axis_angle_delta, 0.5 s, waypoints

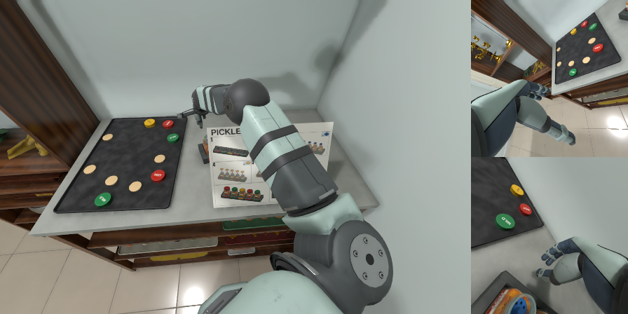R 705 -324 137, 0 0 -100, 94 -34 0, 15, tips 13 25 105, 20 53 106, 5 53 105, -8 34 55. L 380 229 321, 0 0 -100, -100 0 0, 81, tips 13 10 103, 18 -89 104, 3 -89 105, -11 -90 102. Base. Head -39 49. Camera 116 -48 640, 51 -41 -75, -63 -78 0

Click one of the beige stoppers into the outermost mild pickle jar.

right position: -1.0 19.6 -3.4; rotation: 0.00 0.01 1.00 17.1; gripper: 1.6; thumb: 0.0 0.0 0.0; index: 0.0 0.0 0.0; middle: 0.0 0.0 0.0; ring: 0.0 0.0 0.0
left position: 0.0 0.0 0.0
head: 0.1 0.0
